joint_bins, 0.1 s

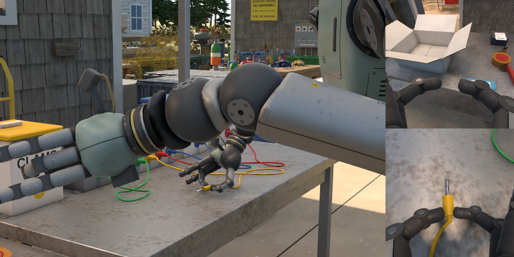R joints -38 53 31 89 -60 12 99, 375 -511 822, 51 45 -73, 75 -64 13, 10, tips 0 -16 128, 23 94 137, 0 12 130, -23 94 136. L joints -21 59 26 126 -36 -21 155, 576 386 1101, 90 -20 -39, -27 -95 -15, 22, tips 0 21 129, 23 -99 132, 0 -19 131, -23 -100 131. Torso joints 788. Base. Camera 339 1092 1286, 5 -98 -17, -100 -5 0

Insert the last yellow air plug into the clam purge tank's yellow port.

126 127 136 137 125 123 137 0 128 126 129 128 127 129 128 131 130 128 127 129 128 128 128 128 128 128 128 44 128 128 128 128 128 128 128 128 128 128 128 128 128 128 128 128
